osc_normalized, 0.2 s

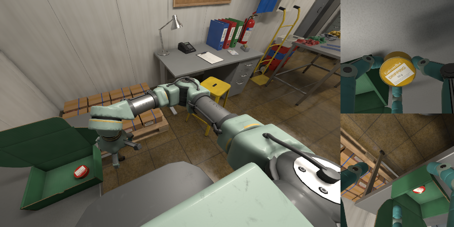R 395 76 164, 17 17 -97, -36 93 10, 104, tips 0 -59 146, 52 31 147, -51 30 147. L 354 539 135, 7 1 -100, -21 98 -1, 51, tips 0 34 146, 29 -16 147, -29 -17 146. Base. Camera 97 -29 647, 60 -28 -75, -42 -91 0

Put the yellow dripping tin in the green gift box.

[0.000, 0.000, 0.000, 0.000, 0.000, 0.000, -0.46, 0.000, 0.000, 0.000, 0.000, 0.000, 0.000, 0.000, 0.000, 0.000, 0.157, -0.316, -0.022, 0.019, -0.011, -0.153, 0.49, 0.000, 0.000, 0.000, 0.000, 0.000, 0.000, 0.000, 0.000, 0.000, 0.000, 0.000, 0.000]
